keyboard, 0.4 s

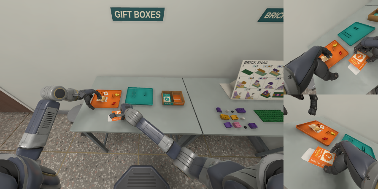R -141 629 371, -35 93 7, -16 -13 98, 35, tips 16 12 124, 15 80 125, 6 44 65, -9 40 58, -21 39 53. L -288 517 386, 21 98 -4, -20 0 -98, 66, tips 16 -6 124, 24 -87 126, 7 -87 125, -10 -40 66, -21 -40 59. Base. Head 0 49. Camera 648, 0 75 66, 100 0 0

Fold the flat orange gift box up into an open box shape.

R> r2 s1 i4 j1 x17 middle 0 1 -2 ring -1 3 -1 little 0 1 -2
